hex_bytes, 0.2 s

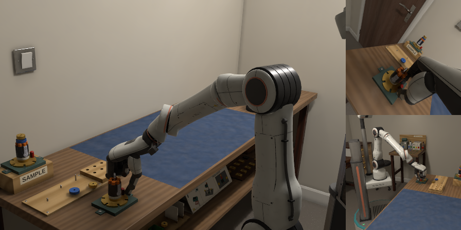R -142 664 1174, -6 100 3, -96 -6 26, 6, tips 22 47 176, 22 86 178, 9 63 93, -14 60 83, -31 58 75. Base. Camera 703, 1 33 95, 100 -3 0

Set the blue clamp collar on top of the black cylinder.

7F8811765800800800F307F97F48008008008007FE7FF8368017EC8307F480480D800800800
